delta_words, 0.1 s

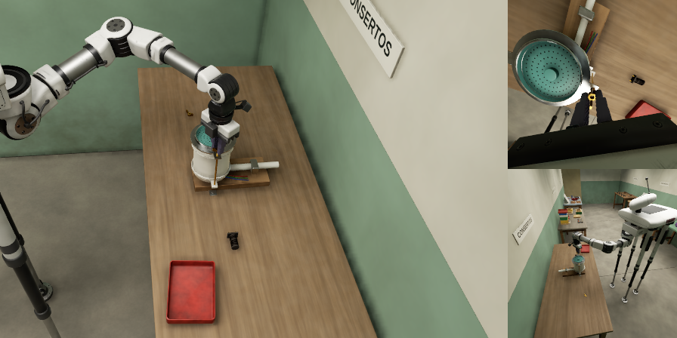R 15 971 974, 0 100 0, 74 0 -67, 13. Base. Camera 1200, 9 73 68, 99 -13 0

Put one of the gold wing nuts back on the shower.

R down 3 near 1 close 13 B500500500
